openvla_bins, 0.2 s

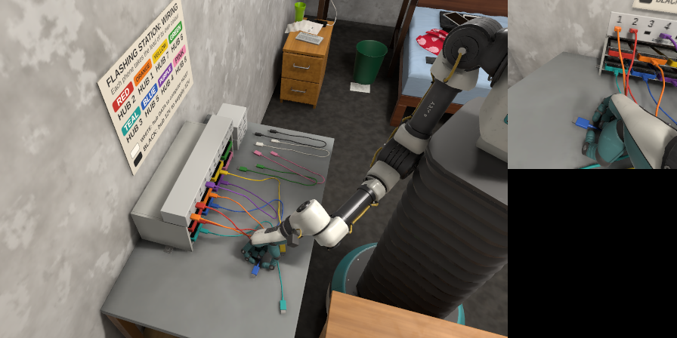R 12 274 1043, -18 91 38, -93 -29 25, 9, tips 18 30 106, 18 64 108, 6 43 74, -9 40 66, -21 39 60. Base. Camera 1768, 0 -65 -76

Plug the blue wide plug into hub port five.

129 128 129 128 128 128 8 129 128 128 129 127 128 128 128 128 128 128 128 128 128 128 128 128 128
